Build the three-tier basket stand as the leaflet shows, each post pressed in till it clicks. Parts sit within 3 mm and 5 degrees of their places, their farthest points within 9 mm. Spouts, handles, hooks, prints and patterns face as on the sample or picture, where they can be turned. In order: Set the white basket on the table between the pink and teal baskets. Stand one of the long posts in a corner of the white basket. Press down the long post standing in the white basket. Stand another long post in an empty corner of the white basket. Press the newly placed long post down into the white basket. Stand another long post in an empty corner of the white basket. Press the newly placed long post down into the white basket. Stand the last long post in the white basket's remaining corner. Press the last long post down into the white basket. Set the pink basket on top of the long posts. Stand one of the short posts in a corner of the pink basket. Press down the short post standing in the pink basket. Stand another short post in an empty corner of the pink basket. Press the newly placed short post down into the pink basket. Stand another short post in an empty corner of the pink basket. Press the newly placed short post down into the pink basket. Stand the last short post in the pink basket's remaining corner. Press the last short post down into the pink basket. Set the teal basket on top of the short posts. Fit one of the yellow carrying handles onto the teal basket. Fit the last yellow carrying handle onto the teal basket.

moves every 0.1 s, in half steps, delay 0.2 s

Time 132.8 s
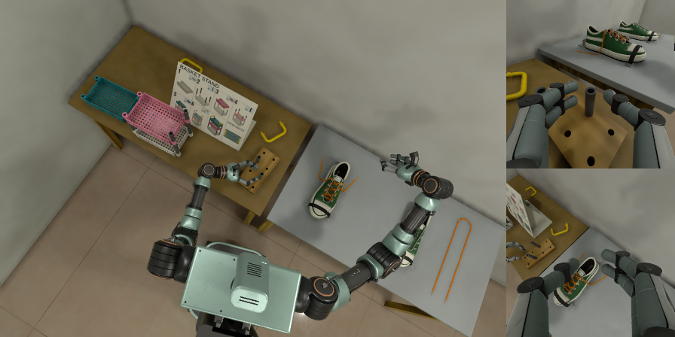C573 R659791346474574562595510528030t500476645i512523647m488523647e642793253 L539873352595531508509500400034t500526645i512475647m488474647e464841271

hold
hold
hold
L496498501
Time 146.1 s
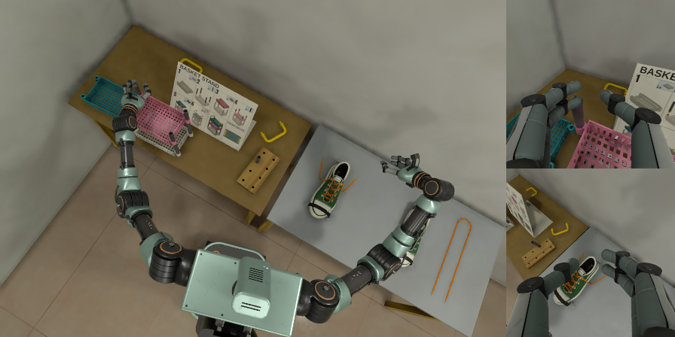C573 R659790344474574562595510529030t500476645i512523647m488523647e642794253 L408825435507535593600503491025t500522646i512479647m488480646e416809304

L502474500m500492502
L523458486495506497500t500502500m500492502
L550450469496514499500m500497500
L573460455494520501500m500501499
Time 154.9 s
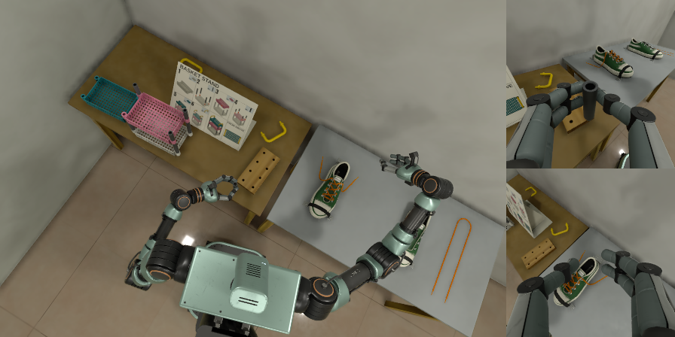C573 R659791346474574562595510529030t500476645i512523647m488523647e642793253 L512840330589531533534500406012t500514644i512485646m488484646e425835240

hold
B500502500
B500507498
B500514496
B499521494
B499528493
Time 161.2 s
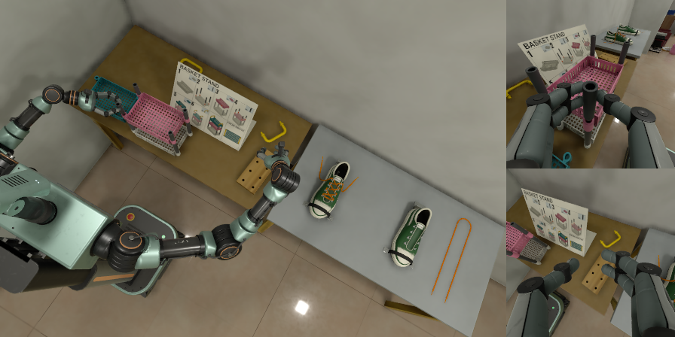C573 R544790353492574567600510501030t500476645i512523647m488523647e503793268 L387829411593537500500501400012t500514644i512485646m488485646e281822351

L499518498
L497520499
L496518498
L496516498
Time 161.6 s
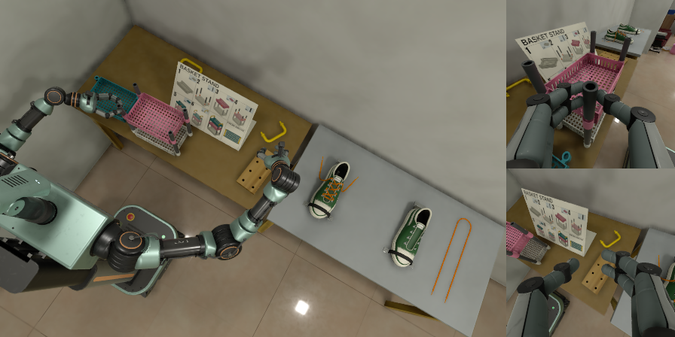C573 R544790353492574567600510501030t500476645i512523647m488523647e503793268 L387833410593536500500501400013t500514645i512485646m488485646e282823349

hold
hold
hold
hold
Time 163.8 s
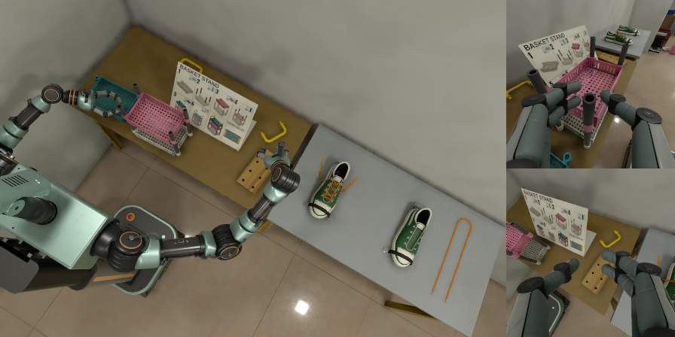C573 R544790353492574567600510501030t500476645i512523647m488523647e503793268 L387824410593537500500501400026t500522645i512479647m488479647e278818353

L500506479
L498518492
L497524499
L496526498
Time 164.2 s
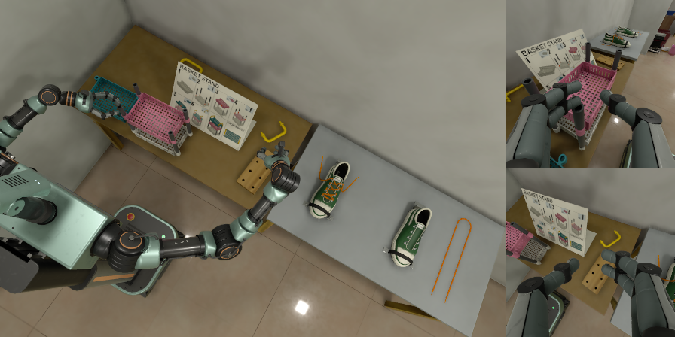C573 R544790352492574567600510501030t500476645i512523647m488523647e503793268 L387823406593537500500501400026t500522645i512479647m488479647e276817352

L496532498
L496540498
L496540500
Lm500501502
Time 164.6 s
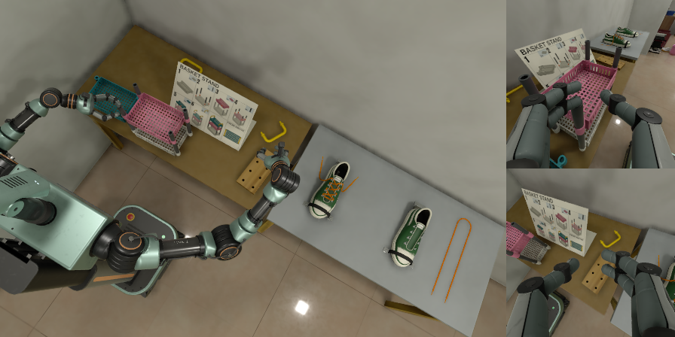C573 R543790352492574567600510501030t500476645i512523647m488523647e503793268 L387825405594535501500503400026t500522645i512479647m488479645e277819350

hold
Lm500502503
L496532505t500504500i500496500m500497503
L498512504m500496503
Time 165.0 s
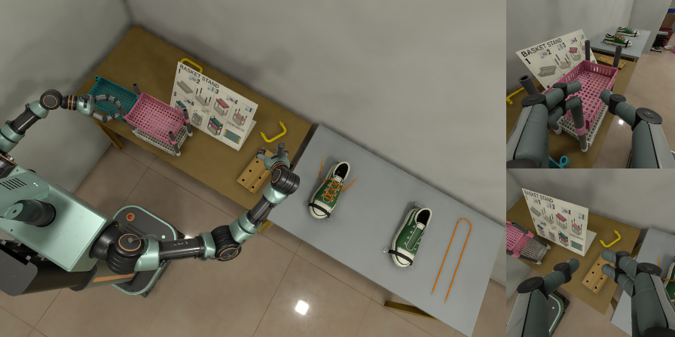C573 R543790352492574567600510501030t500476645i512523647m488523647e503793268 L387825405594535502500506400026t500522645i512479647m488478645e277819349

L500490507t500497500i500502500m500502502
L495474524489494502500t500496499i500504499m500501500
L489466541488488500500t500487496i500511497m500507497
L477480564487480501500t500479492i500517494m500515494
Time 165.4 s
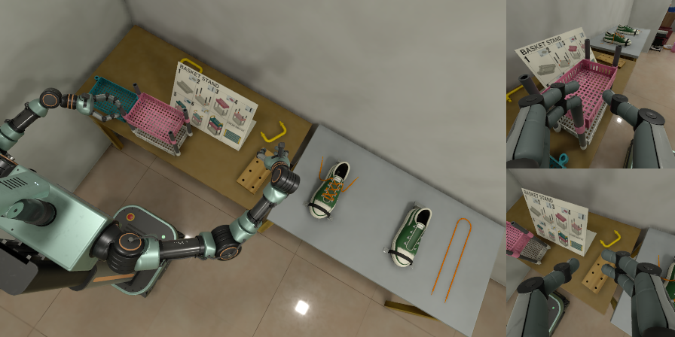C573 R544791353492574567600510501030t500476645i512523647m488523647e503794268 L387824406593537501500502400027t500523645i512478647m488479647e276817352

L468504585485472502500i500515495m500514495
L462528594483468503500t500508504i500494503m500496503
L458544591483466503500
L456552583485466502500
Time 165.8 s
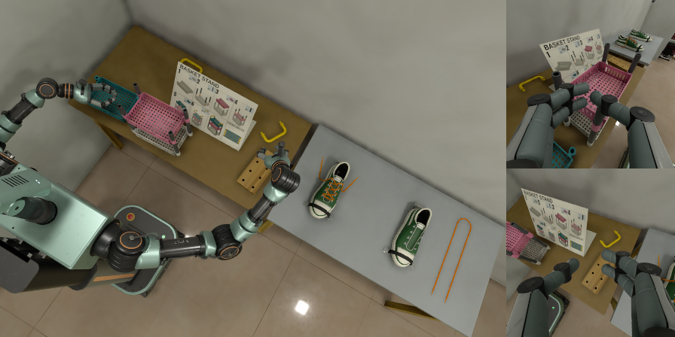C573 R544790352492574567600510501030t500476645i512523647m488523647e503793268 L382822423591539513517492402000t500504639i512493642m488492642e277815357

L452560574486466504500m500496501
L448568567486468504500
L446570559486470504500
L441576555484468505500
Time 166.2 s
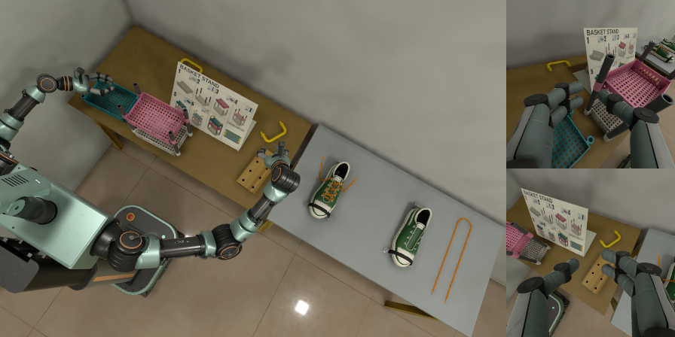C573 R544790353492574567600510501030t500476645i512523647m488523647e503793268 L372835441585543530541481411021t500519645i512482647m488482647e280817356

L442576547486470504500
L436580541486470504500
L435578535486470504500
L432576530486470504500
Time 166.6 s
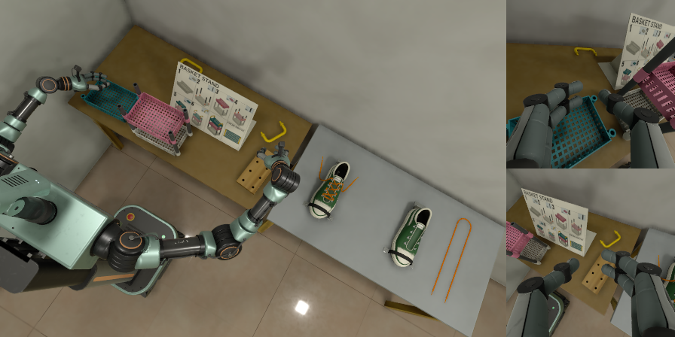C573 R544790353492574567600510501030t500476645i512523647m488523647e503793268 L358855454574550544563472427021t500520645i512481647m488481647e283820355

L429574525486470504500
L426572520486470504500
L427564514486472504500
L442546508490478503500
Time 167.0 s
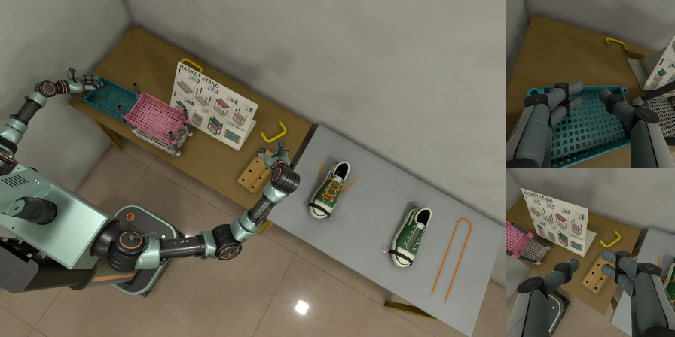C573 R544790353492574567600510501030t500476645i512523647m488523647e503793268 L344870460564556553576466444021t500520645i512481647m488481647e284822354

L459532505494484501500
L479516500
L493502500498498501500
hold
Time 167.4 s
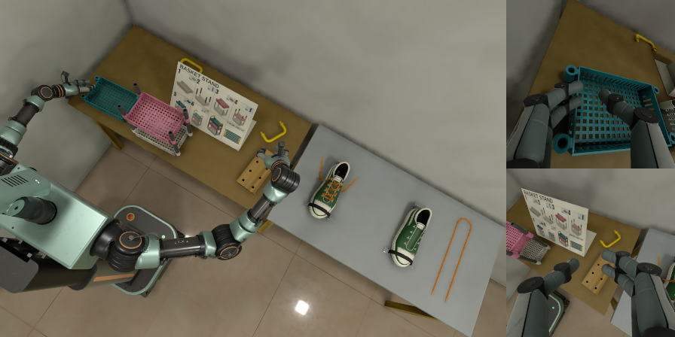C573 R544790353492574567600510501030t500476645i512523647m488523647e503793268 L333880462555561557583464458021t500520645i512481647m488481647e284822354

hold
hold
hold
L499516498
L499534498
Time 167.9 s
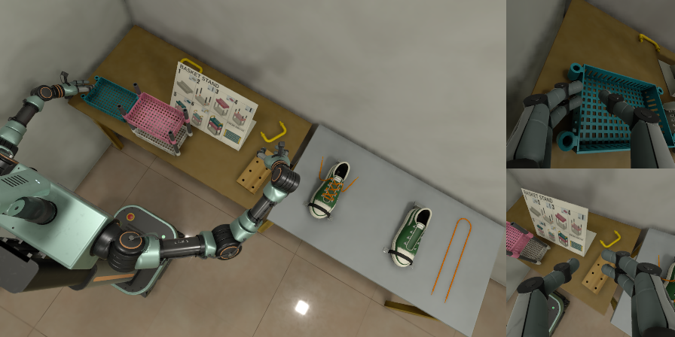C573 R544790353492574567600510501030t500476645i512523647m488523647e503793268 L332880462554562557584464459021t500520645i512481647m488481647e284822354

L500542500
L500546500
L500540500
L499532498
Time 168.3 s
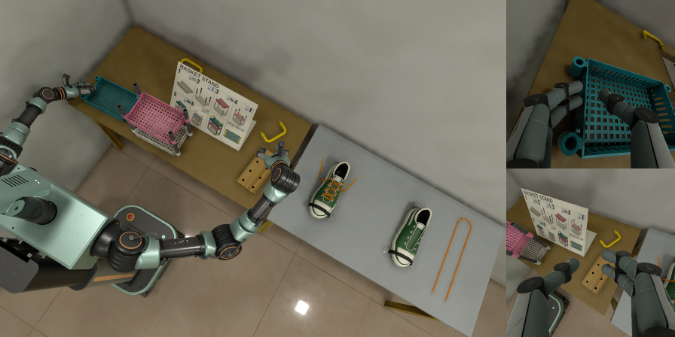C573 R544790353492574567600510501030t500476645i512523647m488523647e503793268 L332889463555561557584464459021t500520645i512481647m488481647e290825355

L499518498
hold
hold
Lt500496500i500505500m500505500
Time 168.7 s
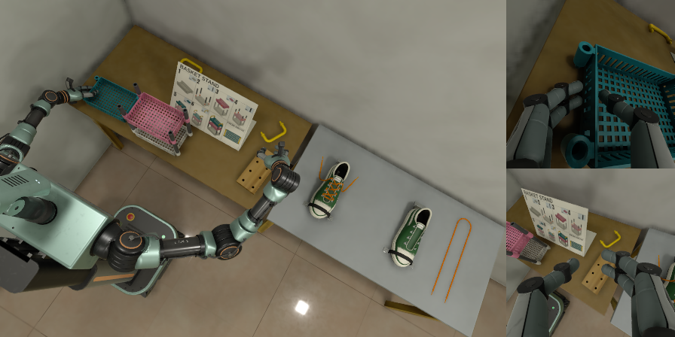C573 R544790353492574567600510501030t500476645i512523647m488523647e503793268 L332893463555561557584464459021t500520645i512481647m488481647e293826356

Lt500495500m500506500
Lt500495500i500506500
Lt500495500i500506500m500506500
Lt500495500i500506500m500506500
Lt500495500i500506500m500506500
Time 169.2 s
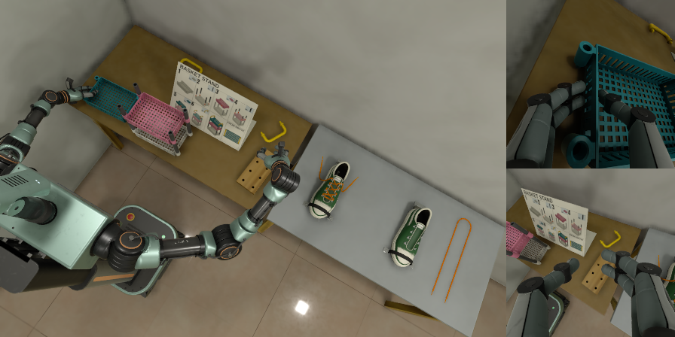C573 R544790353492574567600510501030t500476645i512523647m488523647e503793268 L332893463554562557584464459010t500514646i512487647m488487647e293826356

Lt500495500i500506500
Lt500495497i500504498m500506497
Lt500484491i500511494m500515493
Lt500474484i500518489m500523487
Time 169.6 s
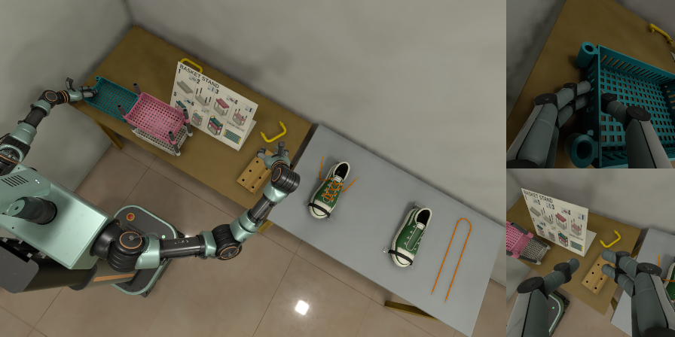C573 R544790353492574567600510501030t500476645i512523647m488523647e503793268 L332893463554562557584464459003t500511646i512493647m488489648e293826356

Lt500472482i500519489m500526486
hold
hold
Lt500473483
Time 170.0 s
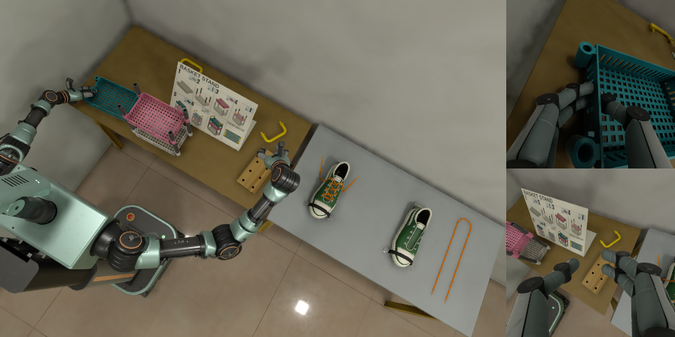C573 R544790353492574567600510501030t500476645i512523647m488523647e503793268 L332893463554562557584465459000t500509644i512497644m488491646e293826356

hold
L499494498
L499476498
L499454498
L498442497
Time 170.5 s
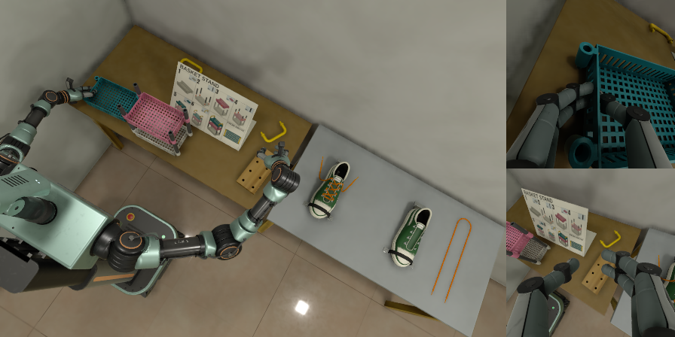C573 R544790353492574567600510501030t500476645i512523647m488523647e503793268 L332893463554562557584464459000t500509644i512497644m488491646e292826356

L501438497499498498500
L506436506499494494500
L512432516497490490500
L521420529493484483500
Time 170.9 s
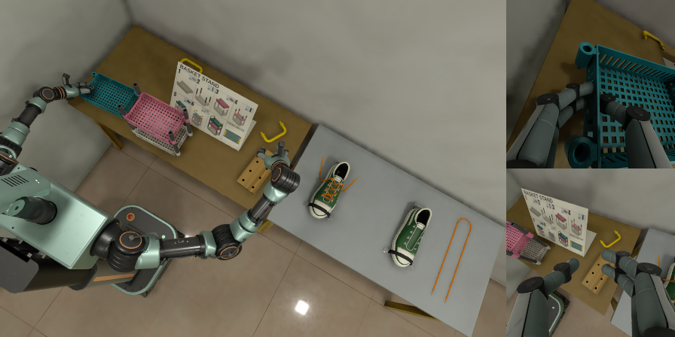C573 R544790353492574567600510501030t500476645i512523647m488523647e503793268 L332881463554562558584464460000t500509644i512497644m488491646e284822354

L532408535490478475500
L540402530488476472500
L545404518487478473500
L552404502487480473500
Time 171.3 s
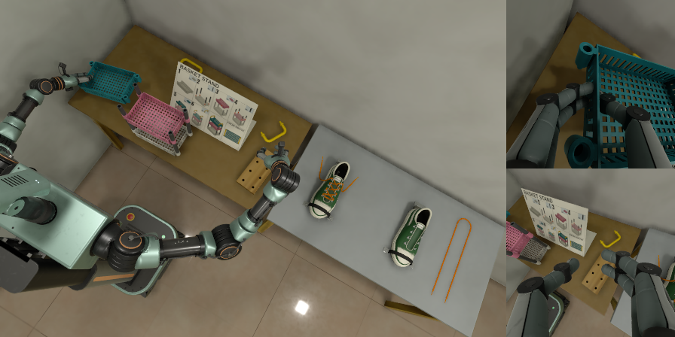C573 R544790353492574567600510501030t500476645i512523647m488523647e503793268 L338863470554558561583451474000t500509644i512497644m488491646e283819358

L558408488487484473500
L562418471488490479500
L566422455490496487500i500517491
L564434442493502495500
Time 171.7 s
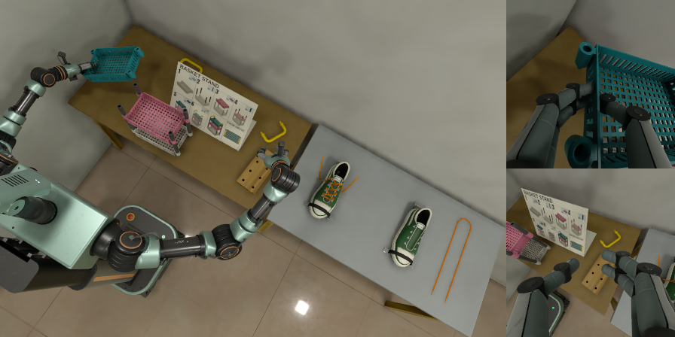C573 R544790353492574567600510501030t500476645i512523647m488523647e503793268 L350843469556554563575434490000t500509644i512497644m488491646e283817361

L563442434497508502500
L565446425502512508500
L566450423508512514500
L566454423513514518500
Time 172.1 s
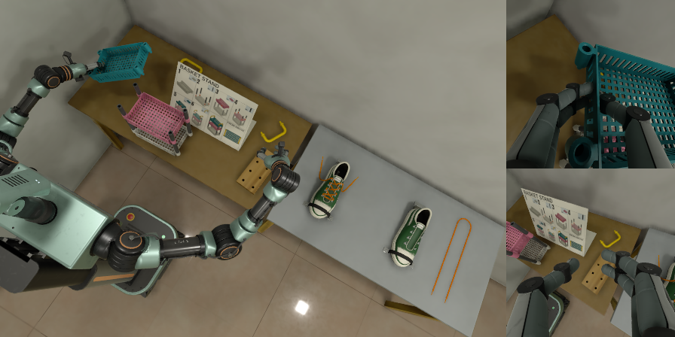C573 R544790353492574567600510501030t500476645i512523647m488523647e503793268 L365829457558556560574434491000t500509644i512496644m488491646e285819360

L567458424516516521500
L570462425519516521500
L572466424519518521500
L569472428514518520500
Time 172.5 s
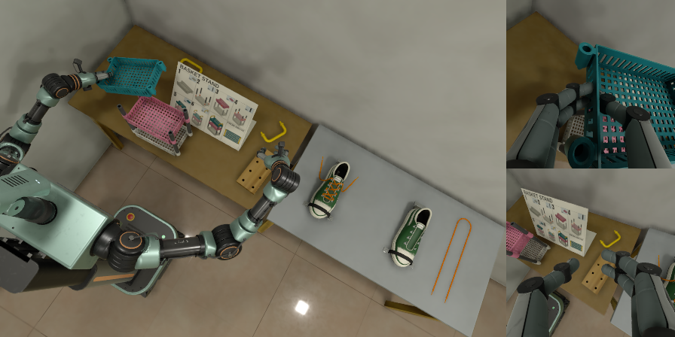C573 R544790353492574567600510501030t500476645i512523647m488523647e503793268 L380820440555558560581447476000t500509644i512497644m488491646e303830356

L564478431507518517500
L550484446504516511500
L534490459501512506500
L516496479499506503500
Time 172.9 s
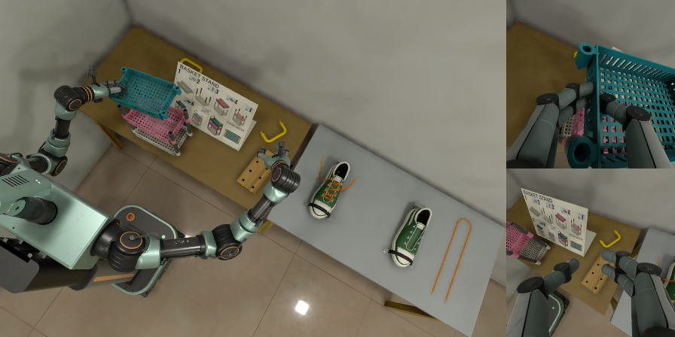C573 R544791352492574567600510501030t500476645i512523647m488523647e503793268 L396814423555560558584463459000t500509644i512497644m488491646e334838346

hold
hold
hold
hold
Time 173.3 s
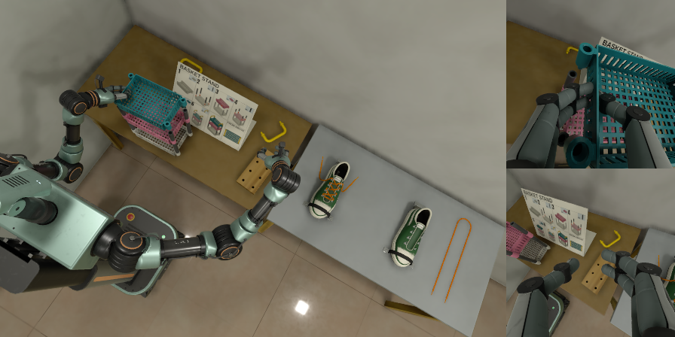C573 R544791353492574567600510501030t500476645i512523647m488523647e503793268 L398814421555561557583465457000t500509644i512497644m488491646e340838343

hold
L496510500501500502500
L494522501504502507500
L494526501505502509500
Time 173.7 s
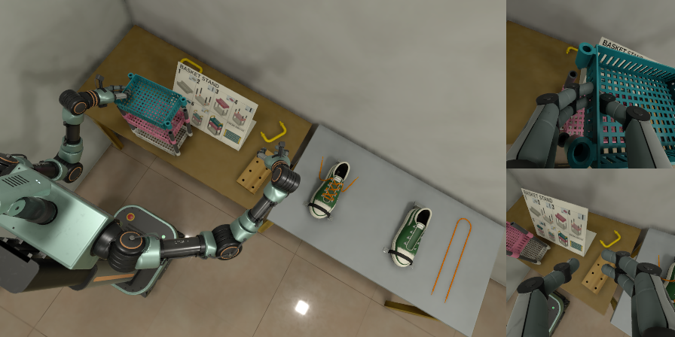C573 R544791353492574567600510501030t500476645i512523647m488523647e503793268 L398814421555561557583465457000t500509644i512497644m488491646e340839343

L494524501504500507500
L497518502502500503500
L497512499
L497510499500500500500
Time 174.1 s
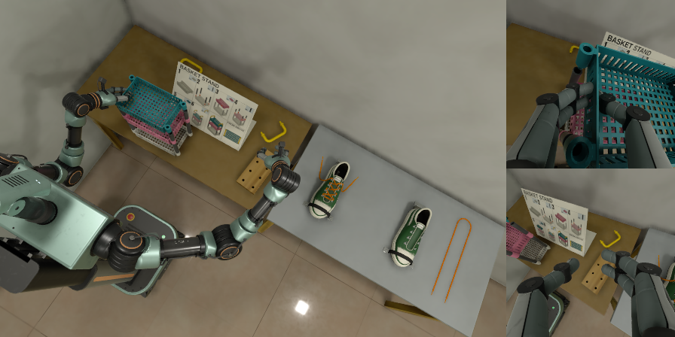C573 R544791352492574567600510501030t500476645i512523647m488523647e503793268 L398820422552563558585471455000t500509644i512496644m488491646e340840339

L497510499
L499508498503500505500
L498506497506500510500
L498506497505500513500
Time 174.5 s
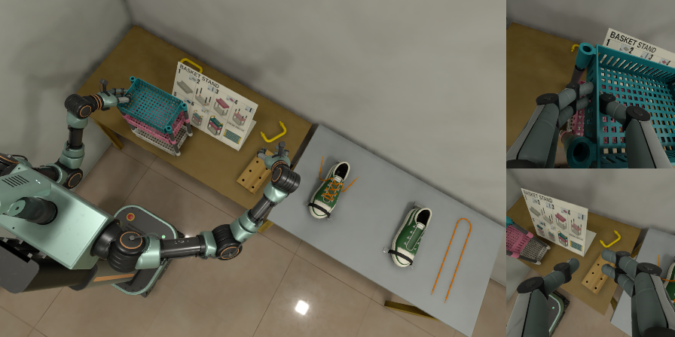C573 R544791353492574567600510501030t500476645i512523647m488523647e503793268 L398823422551563558585473455000t500508644i512496644m488491646e341840336

L499510498505500513500
L497512499
L497512499501500502500
hold
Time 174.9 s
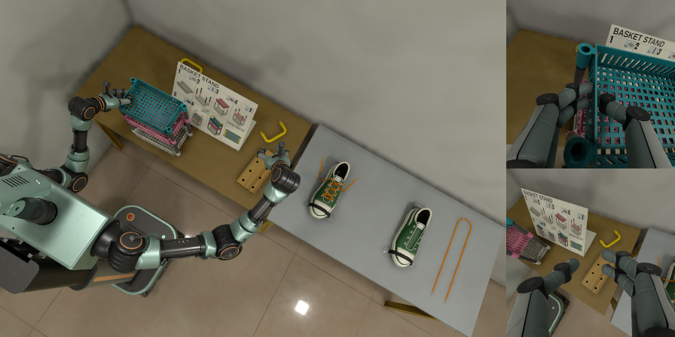C573 R544791352492574567600510501030t500476645i512523647m488523647e503793268 L398824422545565562587483454000t500508644i512496645m488492646e347840332

L497502499
hold
L497502499498500501500
hold
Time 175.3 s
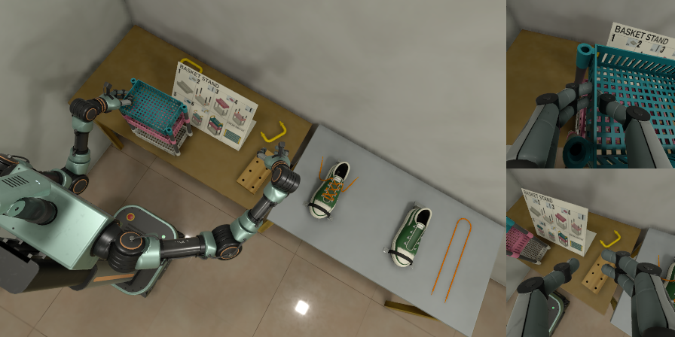C573 R544790352492574567600510501030t500476645i512523647m488523647e503793268 L398825422545564562587483454000t500508644i512496645m488493646e347840331

hold
Lt500480489i500514493m500518491
Lt500493497i500505498m500506497
Lt500501500i500499500m500499500
Lt500502500i500498500m500498500
Lt500503500i500497500m500497500
L497500499500500500500t500503500i500496500m500496500
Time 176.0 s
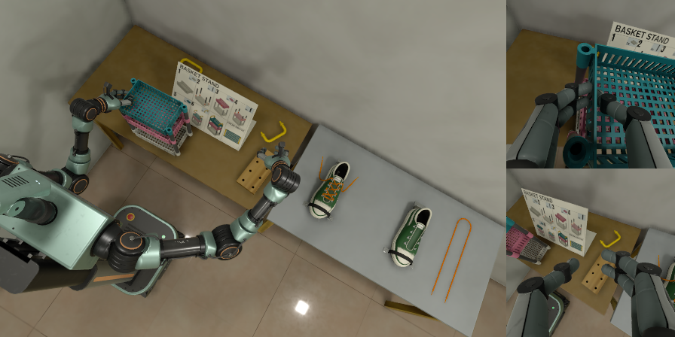C573 R544791352492574567600510501030t500476645i512523647m488523647e503793268 L398826422545565562587484454001t500511645i512494645m488491646e347840331

L497498499t500507500i500491501m500493500
Lt500505500
Lt500503501i500494501
Lt500501501i500497501
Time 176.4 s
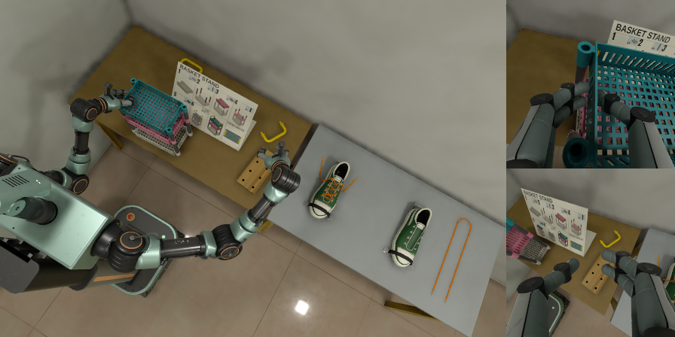C573 R544790353492574567600510501030t500476645i512523647m488523647e503793268 L398826422544565561587484454014t500517645i512487646m488485646e347840331

L497494499
L497480499498500497500t500501500i500499500
L497462499496500493500i500499500
L496450500496500489500
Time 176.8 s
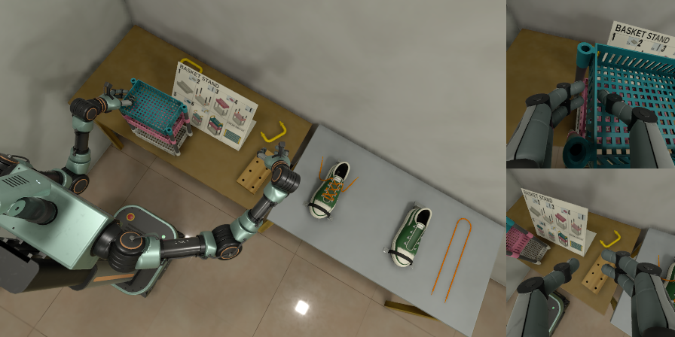C573 R544791352492574567600510501030t500476645i512523647m488523647e503793268 L398824422545565561587482454017t500518645i512484647m488483646e347840332

L496444500495500487500
L496450500494500490500
L497462499496500493500
L497478499
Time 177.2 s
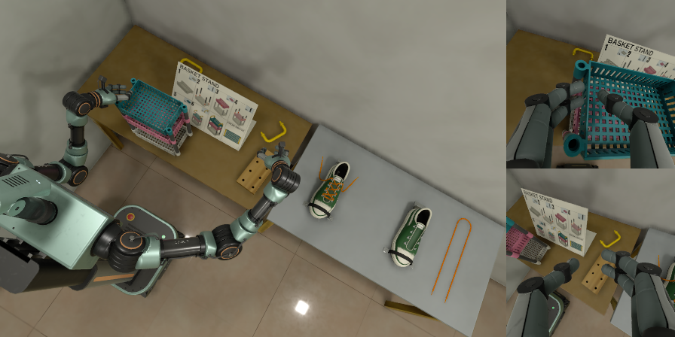C573 R544790353492574567600510501030t500476645i512523647m488523647e503793268 L398813422550564559586474455018t500518645i512483646m488483646e345837342

L496492498
hold
L497498499
Li500499500
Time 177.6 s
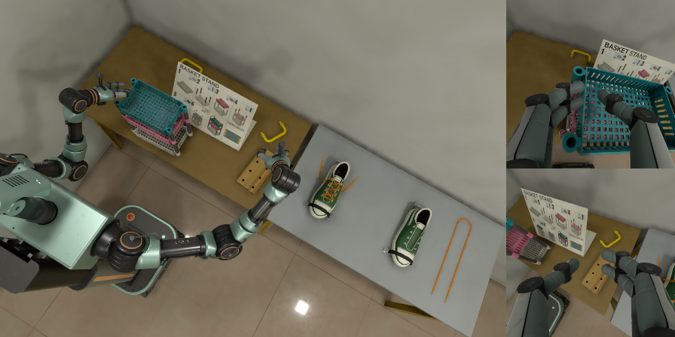C573 R544791352492574567600510501030t500476645i512523647m488523647e503793268 L398811422551563558585472456018t500518645i512483646m488483646e345837345

Lt500508503i500492503m500492503
Lt500526506i500473505m500473505
Lt500544503i500455502m500457503
Lt500548497i500454497m500457498
Lt500532495i500467495m500467495
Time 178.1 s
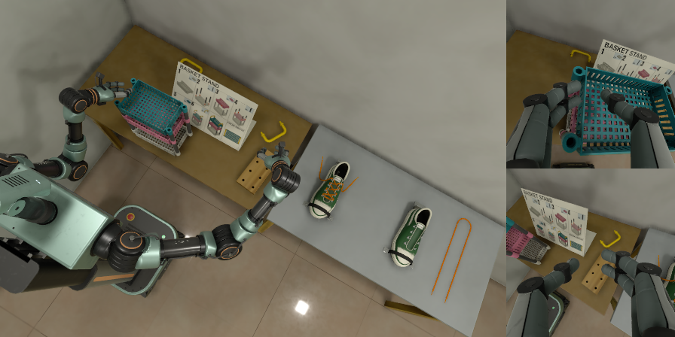C573 R544791353492574567600510501030t500476645i512523647m488523647e503793268 L398811422551563558585472456050t500534650i512467651m488467651e345837345

Lt500516495
hold
hold
L495496496499504498500t500496500i500504500m500503500
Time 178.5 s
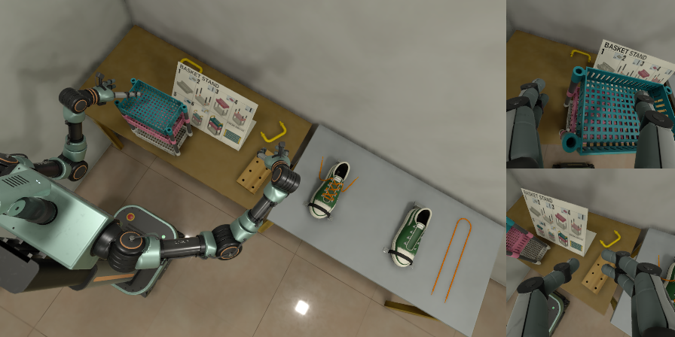C573 R544791353492574567600510501030t500476645i512523647m488523647e503793268 L398811422551563558585472456126t500574646i512427647m488428647e345837345

L494492494499506498500t500488500i500512500m500511500
L493488495500506500500t500488500m500511500
L492488493500508500500t500490499i500510499m500510499
L493488492500508500500t500493499i500510499m500510499
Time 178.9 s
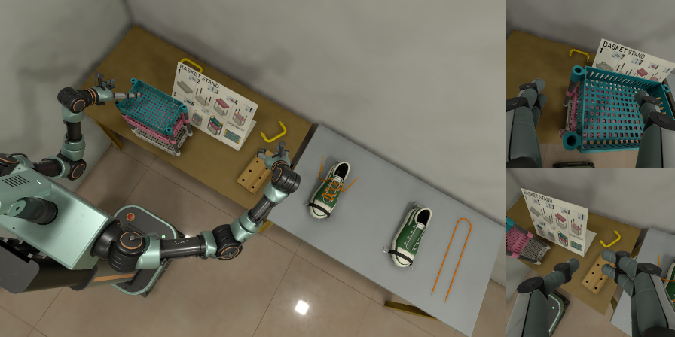C573 R544790353492574567600510501030t500476645i512523647m488523647e503793268 L397809421553563556584472453111t500564646i512437647m488437647e342836347

L493488492500508500500t500495500i500510500m500510500
L493486492500510500500t500495500i500511500m500511500
L491484492500512500500t500494500i500512498m500512498
L490482490501512497500t500492500i500511495m500511495
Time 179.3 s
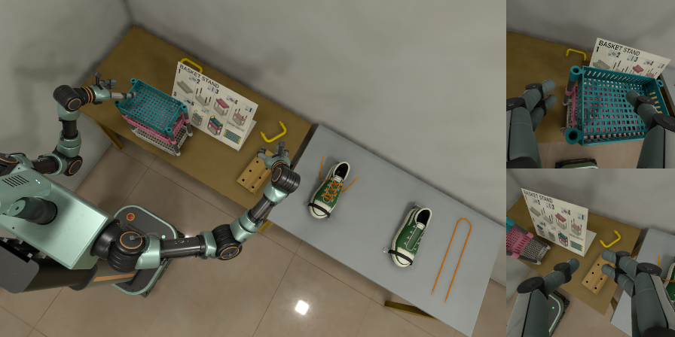C573 R544791353492574567600510501030t500476645i512523647m488523647e503793268 L396807419557563553580472447091t500557646i512448647m488448647e337835352

L489480488501512497500t500492500i500512488m500512488
L489480488500514500500t500492499i500513486m500513486
L491482489500514500500t500492495i500511489m500511489
L491482489500512500500t500491492i500510495m500510495
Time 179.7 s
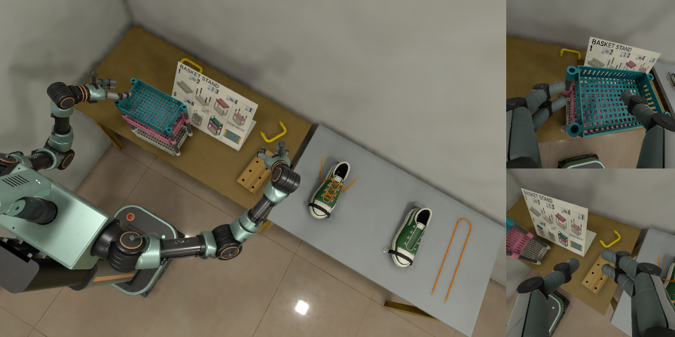C573 R544790353492574567600510501030t500476645i512523647m488523647e503793268 L395804417561563548576472441068t500549646i512463638m488463638e328833358

L491482489500512500500t500490488i500508498m500508498
L491482489500514500500t500488489
L490482490499514498500t500490492i500503500m500503500
L490482490499512498500t500493496
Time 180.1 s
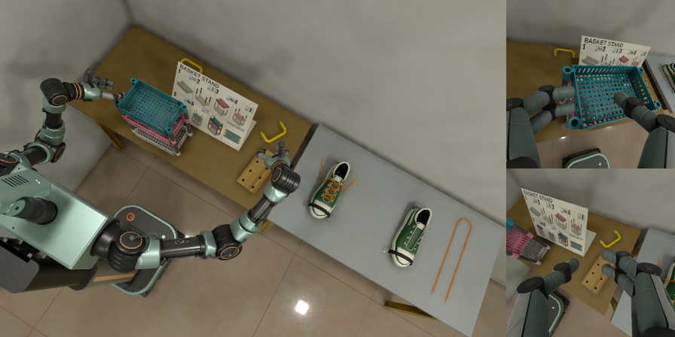C573 R544791353492574567600510501030t500476645i512523647m488523647e503793268 L394799414566563541569472433041t500534633i512476630m488476630e320829364

L490482490500512500500t500495499
L491482489500512500500t500505503
L491484489500512500500t500497500
L491484489500512500500
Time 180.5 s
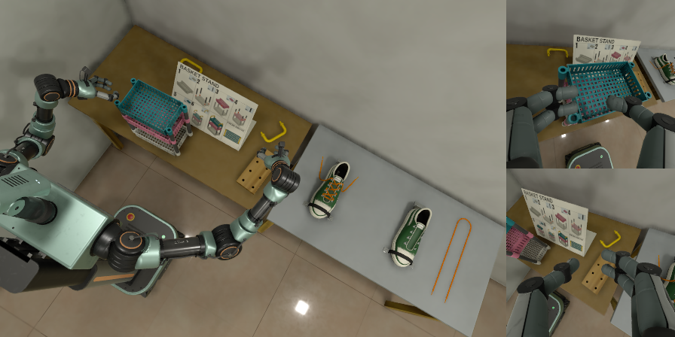C573 R544790353492574567600510501030t500476645i512523647m488523647e503793268 L392796412569563535562472427034t500528630i512477631m488477631e312824369

L492484491500512500500
L493486492500510500500
L494488494500506500500
L494490494499506498500
